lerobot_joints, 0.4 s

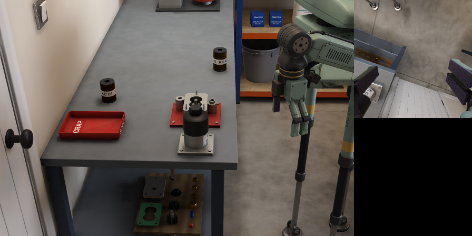R joints -107 110 61 98 -116 -114 -2, 484 345 164, 0 0 -100, 0 100 0, 120. Torso joints 542. Base. Camera 1103 1391 916, -24 -82 -52, -95 30 -4
{"j1.pos": -106.8, "j2.pos": 110.2, "j3.pos": 60.9, "j4.pos": 98.2, "j5.pos": -116.4, "j6.pos": -113.7, "j7.pos": -2.4, "grip.pos": 100, "t1.pos": 542.3, "forward.pos": 0.0, "left.pos": 0.0, "turn_left.pos": 0.0}

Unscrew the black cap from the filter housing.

{"j1.pos": -104.7, "j2.pos": 110.9, "j3.pos": 61.1, "j4.pos": 98.4, "j5.pos": -117.2, "j6.pos": -113.2, "j7.pos": 8.0, "grip.pos": 100, "t1.pos": 542.0, "forward.pos": 0.4, "left.pos": 0.0, "turn_left.pos": 0.0}
